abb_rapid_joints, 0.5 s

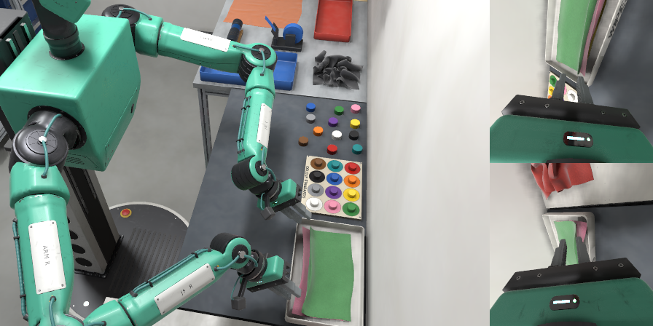R joints 62 62 -77 113 35 -59 -27, 651 -321 77, 69 1 -72, -72 -1 -69, 20. L joints 79 5 -97 90 35 -82 5, 653 -100 79, 69 1 -72, -72 -4 -69, 23. Torso joints 606. Base. Camera 637 -818 1092, -13 65 -75, 98 19 0
T_ROB_R: MoveAbsJ [62.1,61.6,-77.1,113.0,34.8,-59.1,-27.2], vmax, fine, tool0;
T_ROB_R: g_MoveTo 19.9;
T_ROB_L: MoveAbsJ [79.2,4.8,-97.3,89.7,34.8,-82.2,5.5], vmax, fine, tool0;
T_ROB_L: g_MoveTo 22.8;
Set_torso [605.7];
Set_base [0.0,0.0,0.0];

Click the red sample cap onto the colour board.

T_ROB_R: MoveAbsJ [64.4,65.3,-76.2,118.3,43.2,-64.2,-29.9], vmax, fine, tool0;
T_ROB_L: MoveAbsJ [78.5,11.3,-93.3,93.9,37.1,-84.9,12.6], vmax, fine, tool0;
T_ROB_L: g_MoveTo 26.8;
Set_base [0.1,0.1,0.0];
